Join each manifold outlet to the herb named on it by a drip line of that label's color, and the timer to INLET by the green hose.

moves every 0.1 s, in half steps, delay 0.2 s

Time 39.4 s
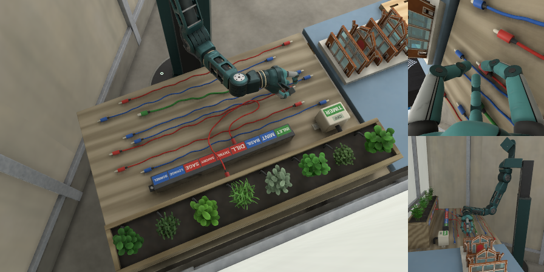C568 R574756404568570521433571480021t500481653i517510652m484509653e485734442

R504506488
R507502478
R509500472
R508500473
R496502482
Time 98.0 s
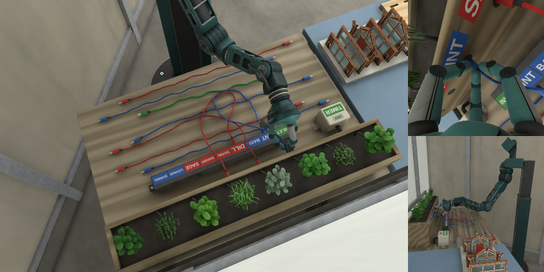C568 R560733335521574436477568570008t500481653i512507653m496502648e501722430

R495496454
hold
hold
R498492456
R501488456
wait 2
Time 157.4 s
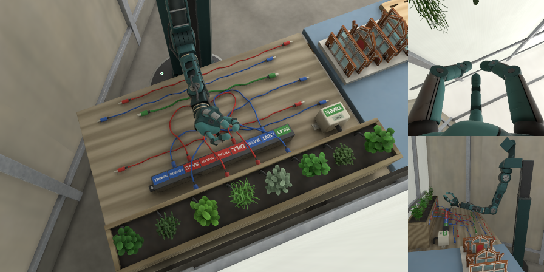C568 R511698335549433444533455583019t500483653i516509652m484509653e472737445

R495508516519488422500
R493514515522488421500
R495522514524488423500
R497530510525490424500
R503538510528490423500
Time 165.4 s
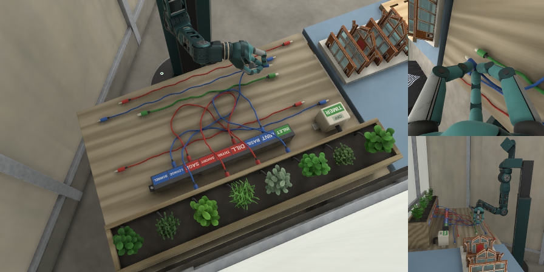C568 R542745420572569504431572495007t500485653i509505652m491505652e465740471

R378496459502534501500
R378496459500534503500
R378498459499536502500
R376498458499536502500
R376496458500538500500
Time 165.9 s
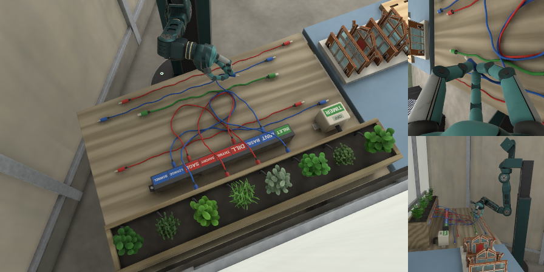C568 R510743410570569484432572516007t500485653i509505652m491505652e467740483

R376496458502538501500
R376496458502538501500
R374496457500536503500
R378498452499536502500
R385500443499536502500
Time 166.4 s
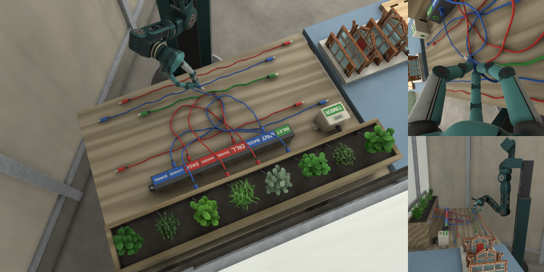C568 R479742399561569462442572537007t500485653i509505652m491505652e471740477

R404506422500536500500
R425512400502536501500
R447518384502534501500
R461522377499532502500
R466522376499530502500
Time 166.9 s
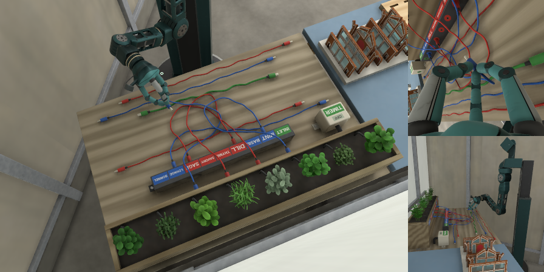C568 R454743379547569445456572553007t500485653i509505652m491505652e462740466

R469522376499528502500
R473520381499524502500
R482522388499522502500
R496522404499518502500
R506520419499514502500
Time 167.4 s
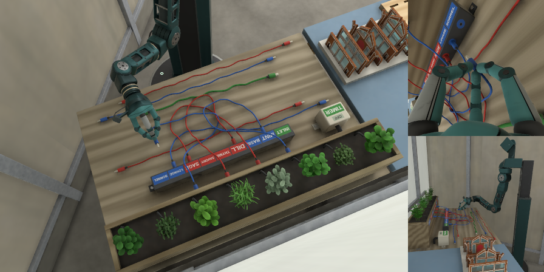C568 R446749349533569436469572562007t500485653i509505652m491505652e455738453

R513518437
R515514451499506502500
R511508473
hold
R501500498498500499500
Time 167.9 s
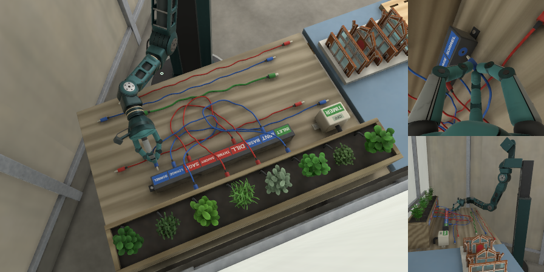C568 R447753332527570433474572564007t500485653i509505652m491505652e453735442

hold
R500500500
hold
R502502494496496499500
R503502490490492497500
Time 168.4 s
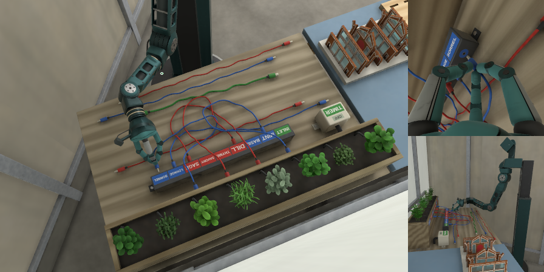C568 R448754331527569433475572564007t500485653i509505652m491505652e454735441

R504500485491494496500
R505500486
R507500485
R507500485
R506498489
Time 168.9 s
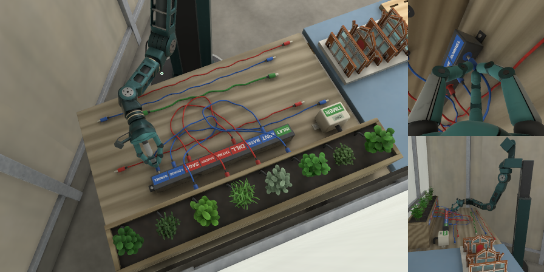C568 R449754328530565430474576560007t500485653i509505652m491505652e453734440

hold
hold
R502500497
hold
R504500491
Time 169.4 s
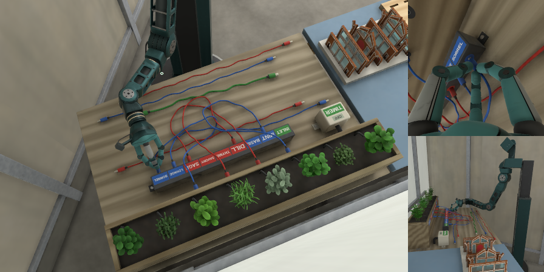C568 R450754327530565430474576560007t500485653i509505652m491505652e453733438

R508500486
R512500481
R513500480
R514500478
R515498481
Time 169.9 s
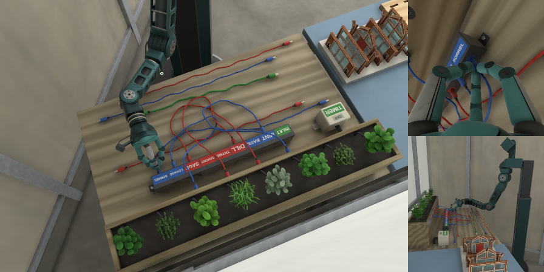C568 R450754325530565431474576560007t500485653i509505652m491505651e453733437

R515496481
R513496483
R506498492
R500498500
R496498505
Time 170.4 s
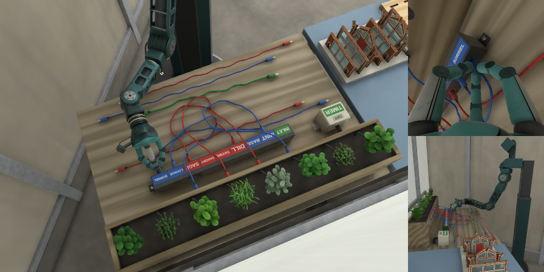C568 R451754325530566431474575560007t500485653i510506651m492505651e453733436

R497498508
R495498506
hold
R498500503
hold
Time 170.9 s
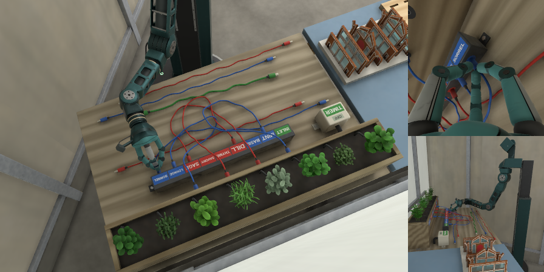C568 R451754325531565430474576559006t500485653i509505652m492504651e453733437

R499500502t500499500i505503501m493504502
R500500497t500498500i507504501m491505502
R502498494i508505501m490506502
R501494496i505503500m494503500
R500490503498498506500t500499500i501501500m499500500
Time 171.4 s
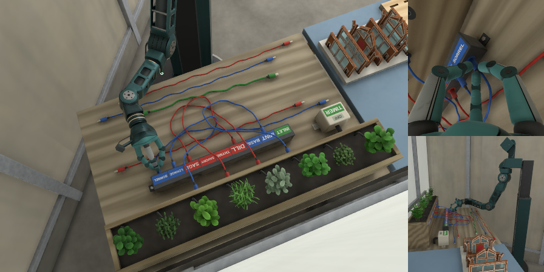C568 R450754325531565430474576559012t500484653i512507652m488507652e453733437

R500486513490496533500i499499500
R503484522484492561500m502499500
R505484524481490578500
R504486521480488583500
R504490518482488582500
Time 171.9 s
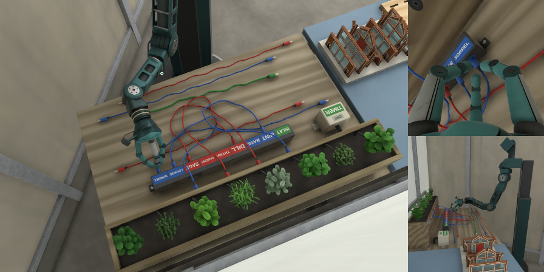C568 R450750327515566426451570552019t500483653i515509653m484509653e455734440

R502492517485488582500
R499492517487486580500
R499494517489484580500
R501494516491484581500
R499496514492484582500
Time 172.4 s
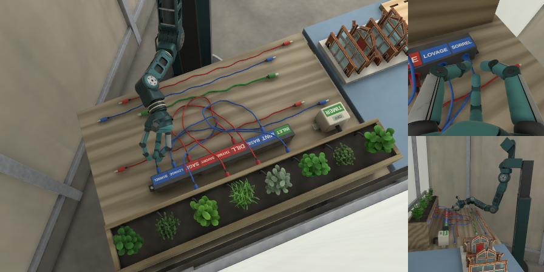C568 R450748332480551416410524536018t500483653i515509653m485509653e460738448

R496496515495482582500
R495496514498482582500
R495496514500480583500
R495496514501480581500
R492496514504480581500
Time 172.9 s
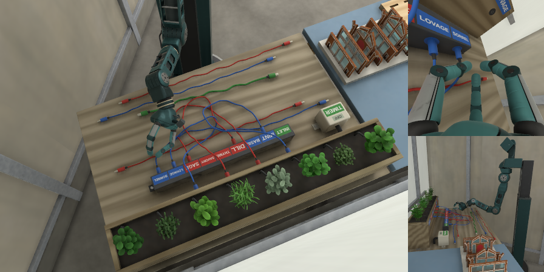C568 R449746335465528410410464524018t500483653i515509653m485509653e463739454

R490496513507480580500
R487492513508480582500
R487490513509480580500
R486490512512482580500
R484490508515482579500
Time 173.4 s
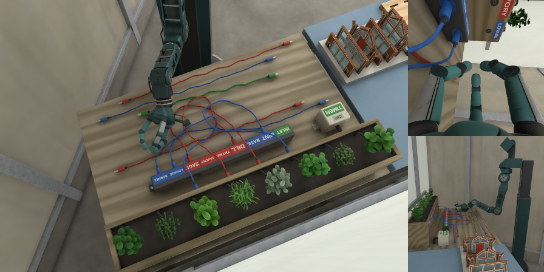C568 R446744339472505404461408507018t500483653i515509653m485509653e464740459

R482490504517482581500
R482492501521482579500
R481494495523482578500
R483496489526482578500
R485500486530484576500
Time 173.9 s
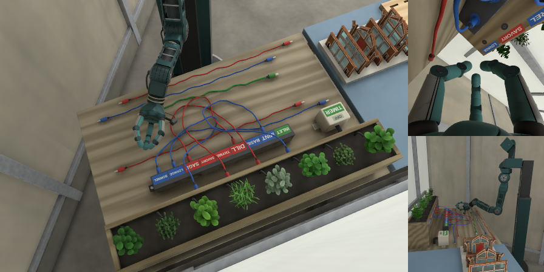C568 R442741340487504401530405492018t500483653i515509653m485509653e464740459

R488500486534484574500
R491500486537484574500
R492500484540484573500
R492502484543486573500
R493502482545488570500
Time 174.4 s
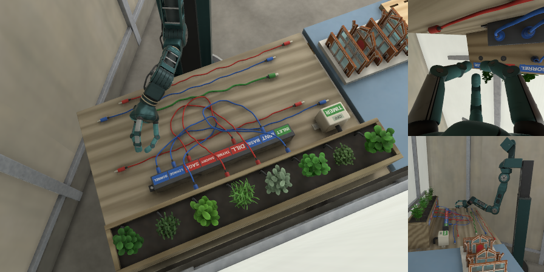C568 R439742337493526404584449480018t500483653i515509653m485509653e464739452

R493502482547490566500
R495504484550490566500
R495506484554492564500
R495508484557494561500
R495510484559498558500
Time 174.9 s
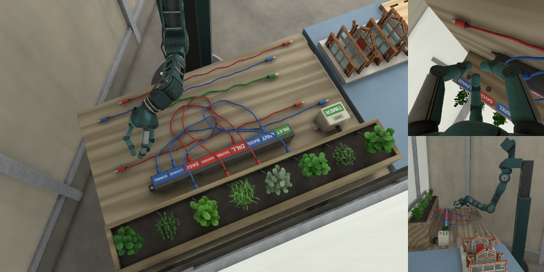C568 R437744333477555420597516483018t500483653i515509653m485509653e466735440

R494512485563498556500
R495514486566500553500
R493516490566500548500
R489520494556500538500
R487522497542500527500
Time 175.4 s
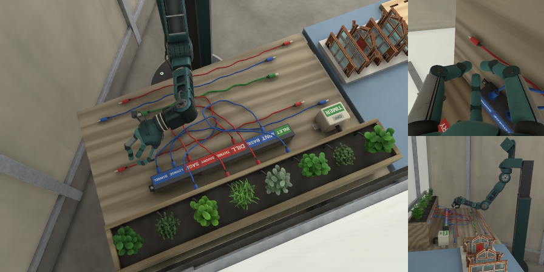C568 R435747330445571456577564508018t500483653i515509653m485509653e471727424

R490516500522500514500
hold
R499502502500500500500
hold
hold
hold
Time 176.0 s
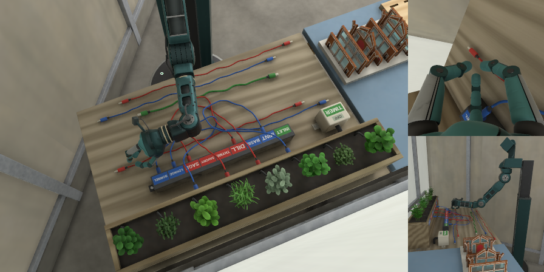C568 R432750330433569474565572525018t500483653i515509653m485509653e473720415

hold
hold
R501500498
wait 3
R482512494500498500500t500503500i498499500m502499500
R463522489t500506497i492495496m508495496
R453526486500498500500t500502500i498499500m502499500
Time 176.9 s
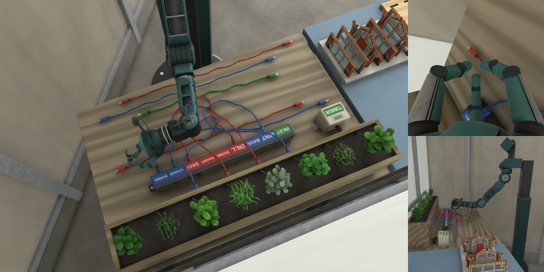C568 R432750330433570474565572525018t500483653i515509653m485509653e473720415

R458524486500498500500t500507497i491495495m509495495
R474516491t500499502i502501502m498501502
R490506497500498500500t500498501
hold
hold
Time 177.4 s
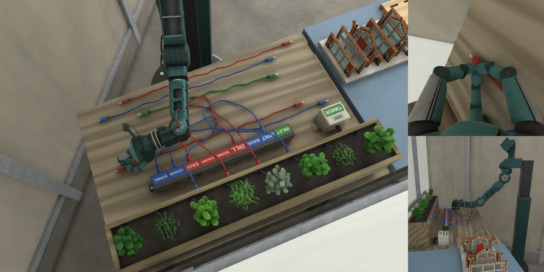C568 R423756327434570473564572526003t500489651i508505650m492505650e469719413

R494512498i501501500m499501500
R488526496
R488526496
R495518496
hold
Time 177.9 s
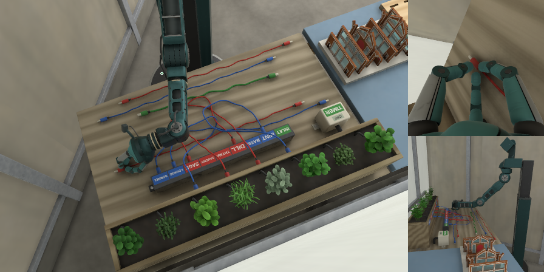C568 R422758327434570472564572527012t500485652i512507652m488507652e468718412

R502504501
hold
hold
Ri484491492m516491492
Ri483490491m517490491
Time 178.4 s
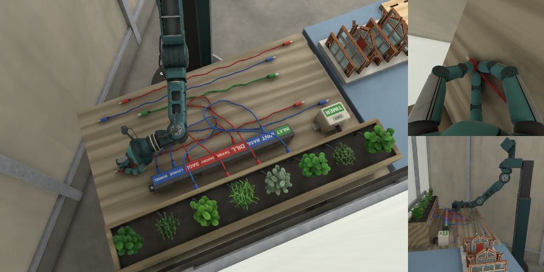C568 R421760326434569472564572526012t500485652i512507652m488507652e468717411

Ri485492492m515492492
Ri487493493m513493493
Ri487493493m513493493
Ri487493493
Ri487493493
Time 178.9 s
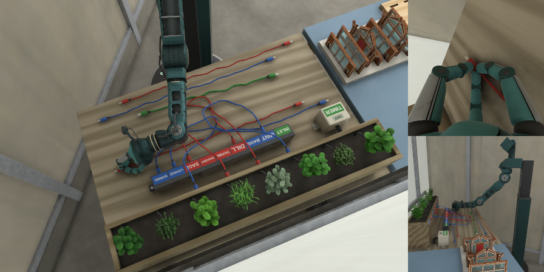C568 R421761326434570472564572527006t500485652i509505651m491505651e468717411

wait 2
R500486500
R504468501
R510446503
R515438507
R511456506
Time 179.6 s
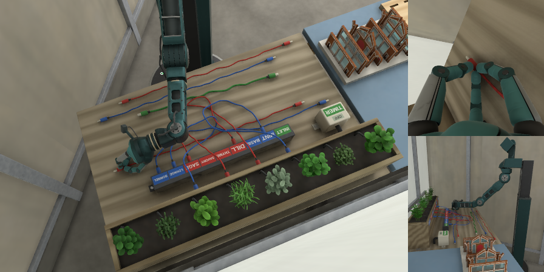C568 R422757326434570472564572527006t500485652i508505652m491505652e468718412

hold
R500498500
hold
R501496498497498500500
R506484499484490505500
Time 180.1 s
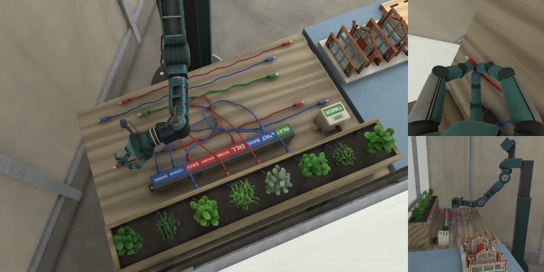C568 R423749327434570472564572527006t500485652i508505652m491505652e469720414

R509470502470478510500
R512462501465468513500
R513460500465464516500
R516462495469460517500
R519466492474458518500
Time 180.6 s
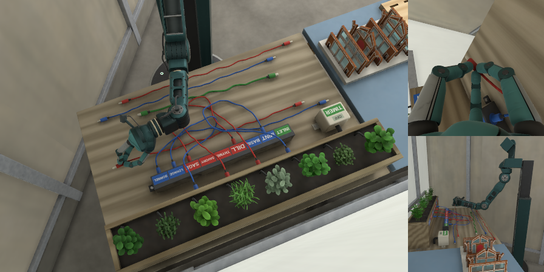C568 R426743326436558449555581522006t500485652i508505652m491505652e468727424

R523470487481456518500
R527474485487452517500
R531478483492450517500
R533482480498450516500
R535486477505452514500
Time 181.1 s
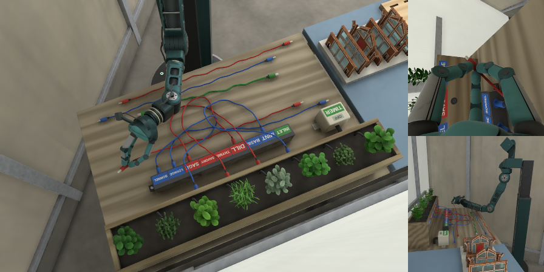C568 R432734323456538419534591524006t500485652i508505652m491505652e465735439

R534488475509452512500
R533490477510456510500
R530490477511460508500
R530490477513462510500
R531492476516462509500
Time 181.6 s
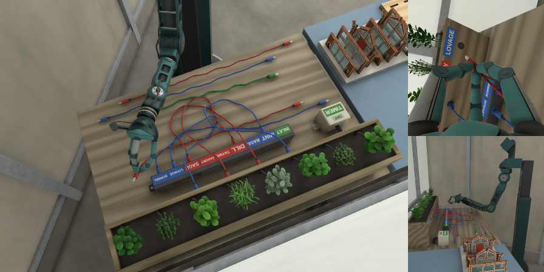C568 R441732317487539409511592538006t500485652i508505652m491505652e461735441

R534494468518458509500
R536496462523458510500
R537498458530458507500
R538502456535464507500
R534506458530474503500
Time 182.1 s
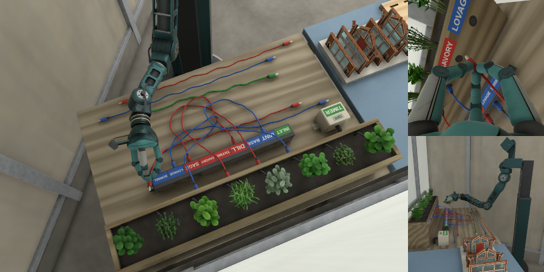C568 R451730309514554417487584552006t500485652i508505652m491505652e456731431

R530508465522484501500
R517504478512492501500
R506500492
hold
hold
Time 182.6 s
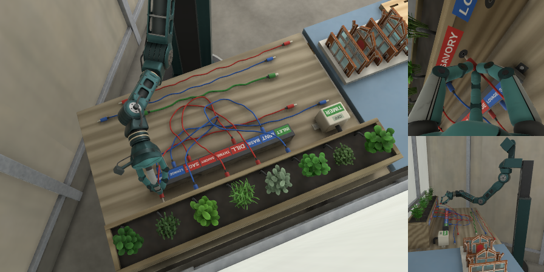C568 R458732301526569432475572564006t500485652i508505652m491505652e453719415

R503500492506496502500
R507500485512494504500
R507498480510496503500
R508500483
R507498485
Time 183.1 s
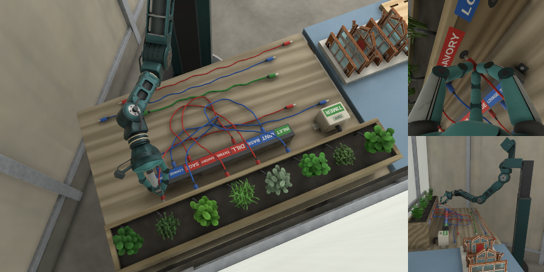C568 R459732300526573437472568567006t500485652i508505652m491505652e453717412

R505498486
R504498488
hold
R506500492
hold
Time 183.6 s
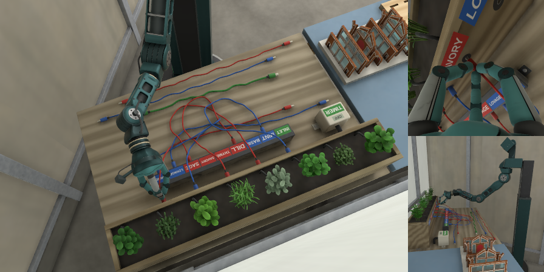C568 R459732297526574438472568568006t500485652i508505652m491505652e453713408

hold
R507502488
R509500484
R515498481
R517498478
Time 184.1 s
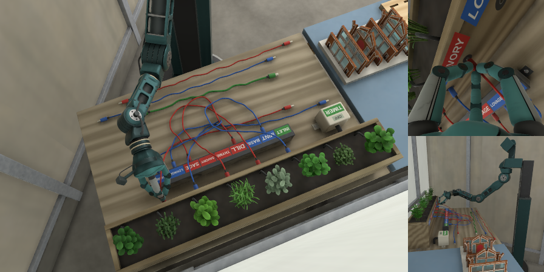C568 R460732296526574438472567568006t500485652i508505652m491505652e453713408

R519500475
R521500473
hold
R516498482
R509500492
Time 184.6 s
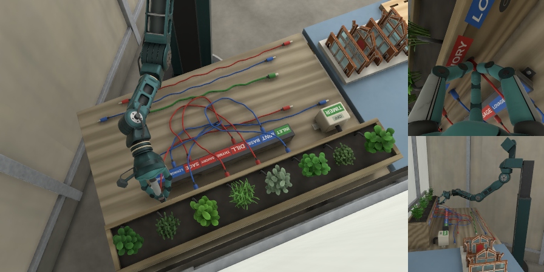C568 R461732295525574438472567569007t500485652i509505652m492505651e454711406

R502500501
R499500504498498499500
R498500506
R498500506
hold
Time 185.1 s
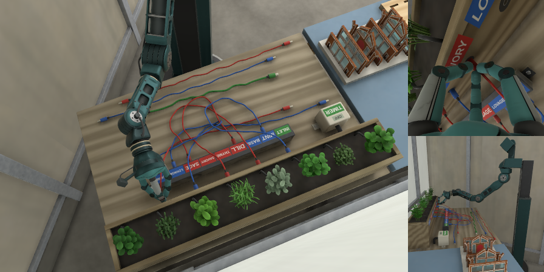C568 R461732295526574438472567568006t500485652i509505652m492505651e453712407

hold
hold
hold
R500500497t500498500i507504500m491505501
R502500491i509505500m490506501
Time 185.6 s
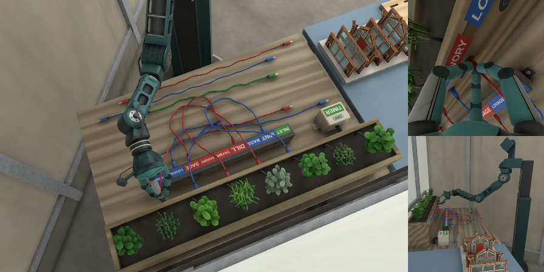C568 R461732295526574438472568568006t500485652i509505652m492504651e453712407

R501494496t500498500i509505500m489506501
R499488504i505503501m494503501
R494472521495502496500i500500501m500500501
R495456534490502487500i498499500m502499500
R514442544481498468500
